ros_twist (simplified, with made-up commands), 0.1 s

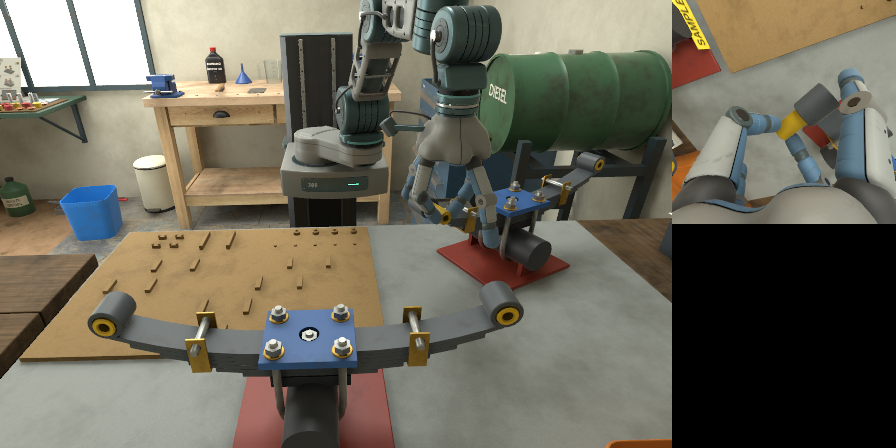R 622 217 190, 1 0 -100, -46 89 0, 15, tips 0 -18 154, 98 0 156, 0 16 154, -97 0 156. Base. Camera 1217 36 487, -89 1 -46, 2 100 -2

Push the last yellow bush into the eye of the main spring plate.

twist: {linear: {x: 0.014, y: 0.002, z: 0.000}, angular: {x: 0.00, y: 0.00, z: 0.00}}
gripper: {position: 0.000}
thumb: {thumb_x: 0.000, thumb_y: 0.000, thumb_z: 0.000}
index: {index_x: 0.000, index_y: 0.000, index_z: 0.000}
middle: {middle_x: 0.000, middle_y: 0.000, middle_z: 0.000}
ring: {ring_x: 0.000, ring_y: 0.000, ring_z: 0.000}
cmd_vel: {linear: {x: 0.000, y: 0.000}, angular: {z: 0.00}}
